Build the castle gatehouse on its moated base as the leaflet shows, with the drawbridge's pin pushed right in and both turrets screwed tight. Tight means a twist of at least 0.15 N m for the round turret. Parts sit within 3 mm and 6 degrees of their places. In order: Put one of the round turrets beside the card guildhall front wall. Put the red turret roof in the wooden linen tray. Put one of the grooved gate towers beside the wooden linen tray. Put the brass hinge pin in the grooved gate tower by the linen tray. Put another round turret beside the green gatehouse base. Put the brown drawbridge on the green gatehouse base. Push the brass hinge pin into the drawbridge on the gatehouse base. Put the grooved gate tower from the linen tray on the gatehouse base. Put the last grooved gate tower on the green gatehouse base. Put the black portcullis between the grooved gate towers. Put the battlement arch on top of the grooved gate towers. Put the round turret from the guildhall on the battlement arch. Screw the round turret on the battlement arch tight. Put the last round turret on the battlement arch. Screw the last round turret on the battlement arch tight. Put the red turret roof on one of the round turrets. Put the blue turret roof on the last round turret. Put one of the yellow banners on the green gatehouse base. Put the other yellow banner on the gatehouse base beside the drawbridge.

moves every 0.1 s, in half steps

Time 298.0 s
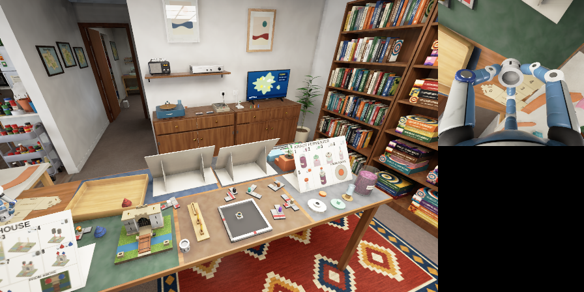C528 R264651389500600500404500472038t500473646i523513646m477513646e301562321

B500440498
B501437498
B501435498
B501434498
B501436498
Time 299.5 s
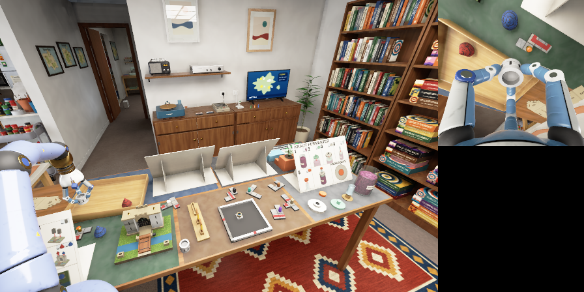C528 R331650411500600500403500474038t500473646i523513646m477513646e368563345

hold
hold
hold
hold
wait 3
R501504504
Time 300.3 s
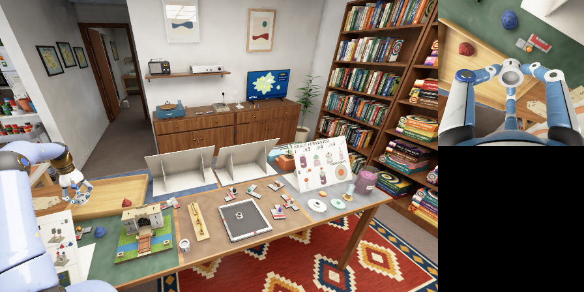C528 R331650411500600500403500474038t500473646i523513646m477513646e368563345

R502506506
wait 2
Rm513493494
hold
R511498502500498500500
R529490498500492500500
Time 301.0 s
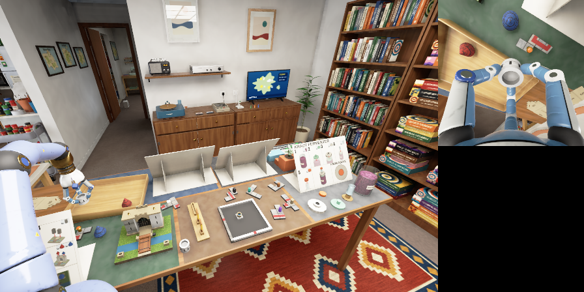C528 R332650411500600500404500473038t500473646i523513646m477514646e369563345

R554484495498486501500
R579488488498480501500
R595492486500478500500
R599496485500476500500
R598500484498474501500
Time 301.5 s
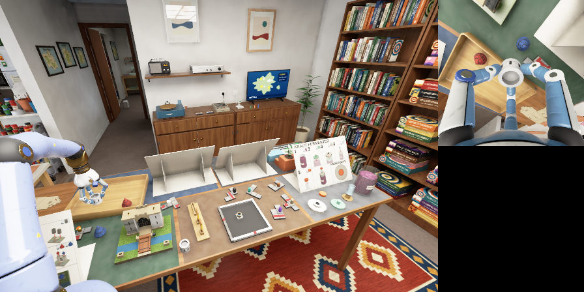C528 R353647407499600501410500455038t500473646i523513646m477514646e380552341

R599502485498474501500
R598504486500476500500
R595506486500476500500
R592512486500474500500
R594522484500474500500
